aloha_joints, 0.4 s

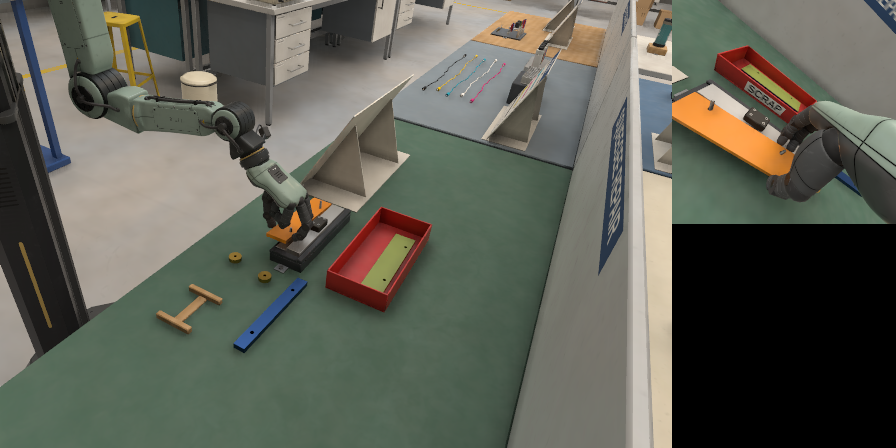R joints 45 -2 100 -5 -62 8, 434 -343 66, 0 0 -100, 62 -79 0, 51, tips 19 21 149, 31 91 150, 8 91 149, -14 51 67. Torso joints 825. Base. Camera 118 -1179 712, 38 72 -57, 91 -41 10
[0.778, -0.031, 1.750, -0.086, -1.077, 0.142, 0.44, 0.019, 0.021, 0.149, 0.031, 0.091, 0.150, 0.008, 0.091, 0.149, -0.014, 0.051, 0.067, 0.825, 0.000, 0.000, 0.000]

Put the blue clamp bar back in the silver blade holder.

[0.815, -0.115, 1.877, -0.092, -0.919, 0.109, 0.47, 0.019, 0.019, 0.149, 0.031, 0.092, 0.150, 0.008, 0.092, 0.149, -0.013, 0.050, 0.073, 0.825, 0.000, 0.000, 0.000]
